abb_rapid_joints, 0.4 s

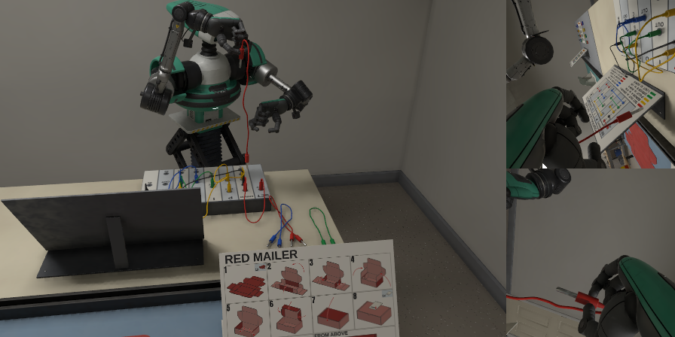R joints 95 34 -22 82 74 -89 -72, 585 -216 601, 88 -2 -48, 3 100 1, 2, tips 18 34 106, 19 57 108, 7 45 62, -10 43 56, -22 42 51. L joints 71 15 -48 78 104 -64 -118, 561 -120 312, 56 -70 -45, 77 63 -1, 17, tips 17 -24 106, 17 -70 107, 6 -43 74, -10 -40 66, -22 -39 60. Torso joints 265. Base. Camera 1641 -987 924, -70 53 -48, 61 80 0
T_ROB_R: MoveAbsJ [95.3,33.9,-21.8,82.5,74.1,-88.6,-72.4], vmax, fine, tool0;
T_ROB_R: g_MoveTo 2.1;
T_ROB_R: Set_thumb [17.8,33.9,106.3];
T_ROB_R: Set_index [18.7,57.1,107.6];
T_ROB_R: Set_middle [6.5,45.1,62.3];
T_ROB_R: Set_ring [-9.8,43.5,55.6];
T_ROB_R: Set_little [-21.9,42.2,50.7];
T_ROB_L: MoveAbsJ [71.2,15.2,-47.7,78.5,103.7,-63.7,-117.9], vmax, fine, tool0;
T_ROB_L: g_MoveTo 17.5;
T_ROB_L: Set_thumb [17.2,-24.2,106.1];
T_ROB_L: Set_index [17.3,-70.2,107.5];
T_ROB_L: Set_middle [6.3,-43.3,73.9];
T_ROB_L: Set_ring [-10.1,-40.3,65.9];
T_ROB_L: Set_little [-21.6,-38.8,60.1];
Set_torso [265.4];
Set_base [0.0,0.0,0.0];

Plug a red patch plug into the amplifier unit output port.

T_ROB_R: MoveAbsJ [98.3,32.7,-21.5,79.0,74.9,-88.5,-76.2], vmax, fine, tool0;
T_ROB_R: g_MoveTo 0.0;
T_ROB_R: Set_thumb [18.6,41.2,103.1];
T_ROB_R: Set_index [20.1,49.7,103.5];
T_ROB_R: Set_middle [6.6,45.1,62.4];
T_ROB_R: Set_ring [-9.9,43.7,55.6];
T_ROB_R: Set_little [-21.6,42.2,50.7];
T_ROB_L: MoveAbsJ [72.9,12.4,-48.5,72.7,107.3,-66.4,-124.3], vmax, fine, tool0;
T_ROB_L: g_MoveTo 17.4;
T_ROB_L: Set_thumb [17.1,-24.1,106.0];
T_ROB_L: Set_middle [6.3,-43.6,74.5];
T_ROB_L: Set_ring [-10.2,-40.2,65.9];
T_ROB_L: Set_little [-21.0,-39.0,59.9];
Set_base [0.1,0.1,0.0];
